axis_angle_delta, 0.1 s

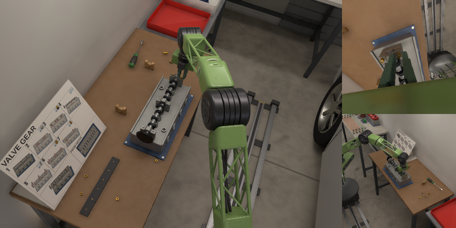R 1027 -247 149, 0 0 -100, -78 -63 0, 17. Base. Camera 194 300 1205, 50 -31 -81, -40 -91 11

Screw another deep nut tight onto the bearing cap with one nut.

position: 0.0 0.0 0.0; rotation: 0.00 0.00 1.00 19.7
